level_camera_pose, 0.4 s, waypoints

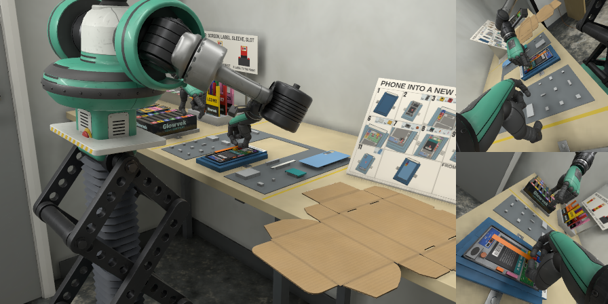R 31 487 1491, 0 99 12, -59 -9 81, 0, tips 18 36 107, 19 56 108, 6 45 64, -10 42 57, -22 41 52. L -129 425 1660, 0 100 1, -76 0 65, 40, tips 15 -10 115, 15 -85 116, 7 -44 74, -9 -40 65, -21 -39 59. Base. Camera 522, 0 32 95, 100 1 0
R508622623500599512441491581000t500500500i500500500m500500500r500500500l500500500 L468606665500600501424500565040t500500500i500500500m500500500r500500500l500500500 B500500500

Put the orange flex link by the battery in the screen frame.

R508623623504599514441491580000t501505497i501496498l501499500 Lt500501500
